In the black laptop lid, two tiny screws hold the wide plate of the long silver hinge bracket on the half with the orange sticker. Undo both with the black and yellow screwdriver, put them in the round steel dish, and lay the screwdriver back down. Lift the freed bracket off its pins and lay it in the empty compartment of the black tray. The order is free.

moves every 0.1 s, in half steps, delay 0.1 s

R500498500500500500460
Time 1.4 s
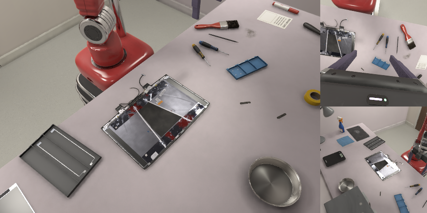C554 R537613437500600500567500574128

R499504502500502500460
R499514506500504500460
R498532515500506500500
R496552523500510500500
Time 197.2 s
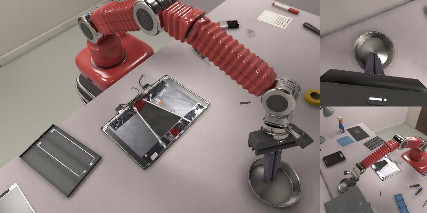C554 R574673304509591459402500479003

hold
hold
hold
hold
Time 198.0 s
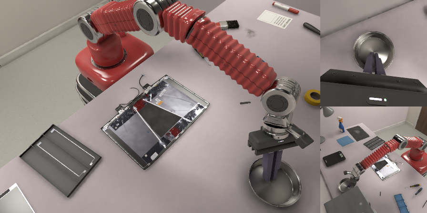C554 R574673304509591459402500479008

hold
hold
hold
R498486503
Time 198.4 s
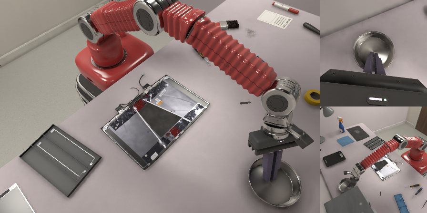C554 R574673304509591459402500479008

R496472507
R490446513
R482428522500502500500
R467430548503506499500
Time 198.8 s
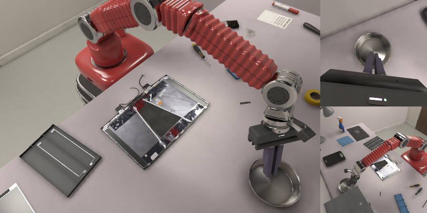C554 R572663307509591459402500479008

R450450573504512500500
R439476589504516500500
R433500600504518500500
R429510602507520500500
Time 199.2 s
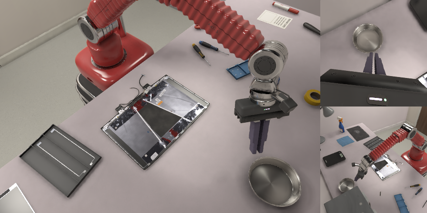C554 R560658325505592460401502490008

R429510602507520500500
R429510602507520500500
R429510602509520501500
R429510602509520501500
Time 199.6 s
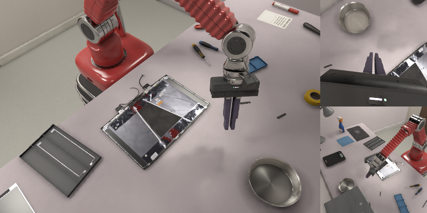C554 R544661347501593464400503505008

R429510602506520501500
R431510603506520501500
R431510603509520501500
R431510603509520501500
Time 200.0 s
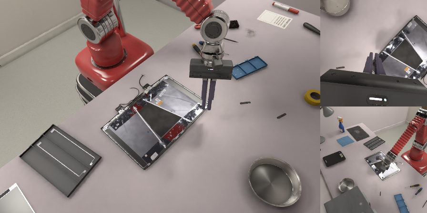C554 R529664369497595469402503519008

R431510603507520500500
R431510603507520500500
R431510603509520501500
R432510601509520501500
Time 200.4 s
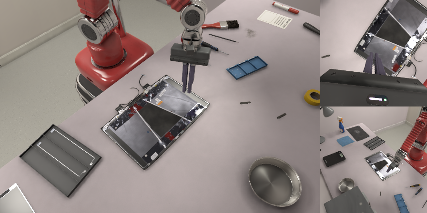C554 R512667394493596474406502535008

R434510601507518500500
R441510588506516501500
R453510572506514501500
R469516549506510501500
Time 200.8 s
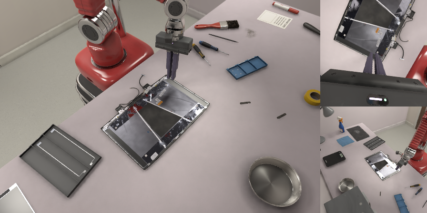C554 R501669410491597478411501545008

R482522527504506500500
R494524510
R500520504
R502512501
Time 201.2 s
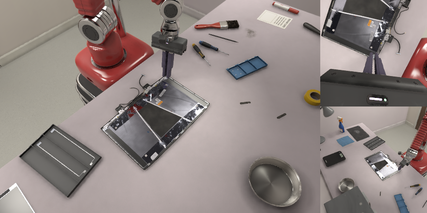C554 R498674414490597480412500547008

hold
R500498500
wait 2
R499500497500502500500
R499502495499504502500
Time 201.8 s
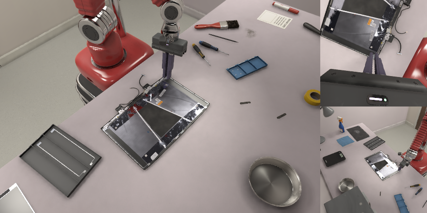C554 R498675414490598480412500548008

R499504497
R500504500500502500500
R500504500
R500504500
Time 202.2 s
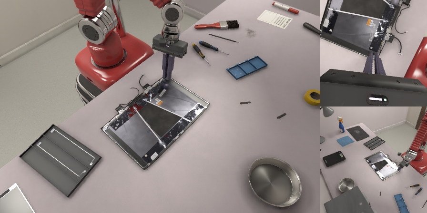C554 R498677413489597480413500549008

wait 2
R500500500500500500497
hold
R500498500
hold
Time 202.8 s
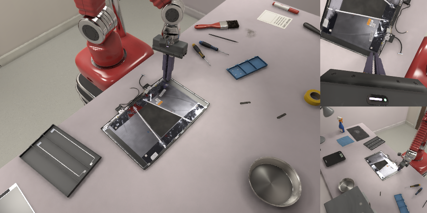C554 R498677413489597480413500549002

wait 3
R497498501500500500496
hold
R500498500
R500498500500500500509
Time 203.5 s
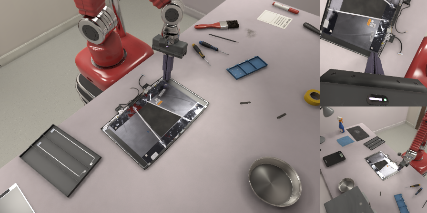C554 R498677413489597480413500549002

hold
hold
hold
hold
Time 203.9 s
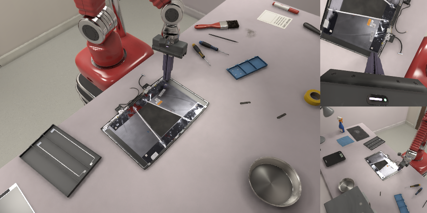C554 R498677413489597480413500549003

hold
R500496500500500500509
R500492500
R500490500
R500492500
hold
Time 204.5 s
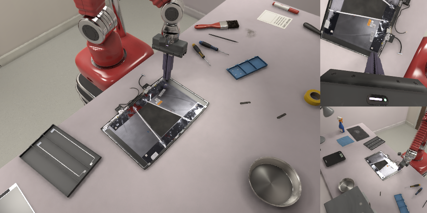C554 R498675413489597480413500549003

R500496500
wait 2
R502486497
R505472491
R510454483
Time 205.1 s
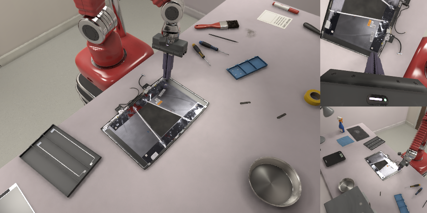C554 R498673413489597480413500549003

R516442472500498500500
R529446454497494501500
R541460434496488502500
R554476411495484501500
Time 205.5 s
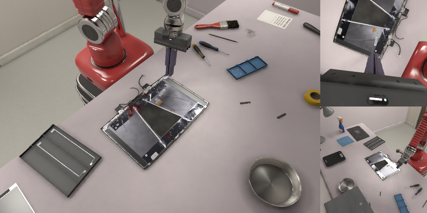C554 R505662403489597479411500545003

R563488396493480500500
R570494388493478500500
R570496388494476499500
R570496388494476499500
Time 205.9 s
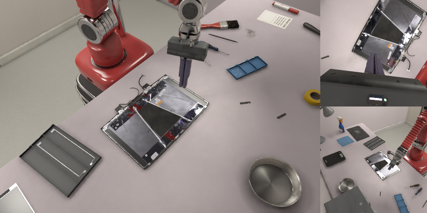C554 R519660379492596475405500530003

R570494388491478499500
R571494386491478499500
R573494387493476500500
R573494387494476499500
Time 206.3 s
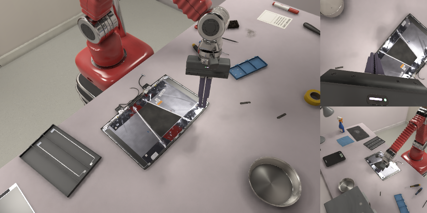C554 R533659358496595470401501516003

R570494388492478498500
R572494389492478498500
R572494389493476500500
R572494389493476500500
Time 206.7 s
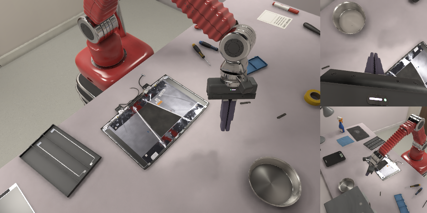C554 R548659334501594466400501499003

R572494389492478498500
R566500399492480498500
R556508412494484499500
R544524433496488500500
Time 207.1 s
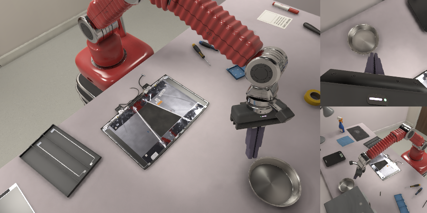C554 R564659309506593463402500483003

R532538454497492498500
R521546468
R516548477
R511538485
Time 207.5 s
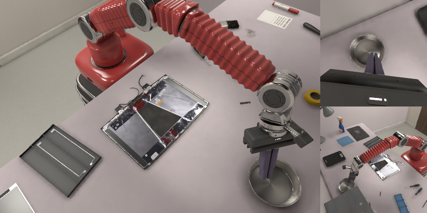C554 R569667301508592462402500479003

R504524493
R501514498
R499512502
hold
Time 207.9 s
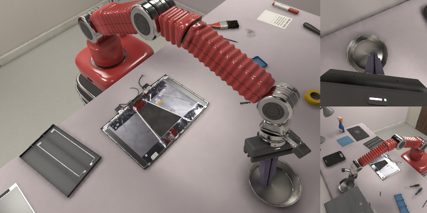C554 R570673300508592462402500479003

hold
hold
R500500500500500500510
R500498500500500500506
hold
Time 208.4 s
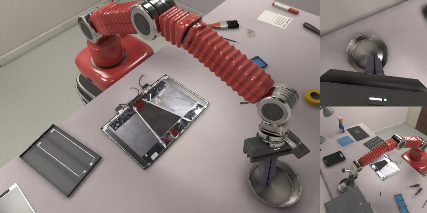C554 R570673300509592462402500479006

hold
hold
hold
hold
